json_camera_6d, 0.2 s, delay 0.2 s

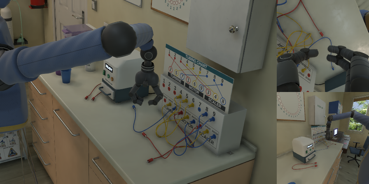R 34 57 1836, -5 89 46, -98 -13 15, 24, tips 0 -24 158, 15 23 160, -15 22 160. Base. Camera 1909, 5 -90 -44
{"arm": {"position": [0.034, 0.057, 1.836], "rotation": [-0.190, 0.446, -0.874, -0.981, -0.131, 0.147], "gripper": 0.024, "thumb": [0.000, -0.024, 0.158], "index": [0.015, 0.023, 0.160], "middle": [-0.015, 0.022, 0.160]}, "base": [0.000, 0.000, 0.000]}

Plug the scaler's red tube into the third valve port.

{"arm": {"position": [0.024, 0.085, 1.835], "rotation": [0.410, 0.423, -0.808, -0.911, 0.135, -0.391], "gripper": 0.024, "thumb": [0.000, -0.024, 0.158], "index": [0.015, 0.023, 0.160], "middle": [-0.015, 0.023, 0.159]}, "base": [0.000, 0.000, 0.000]}
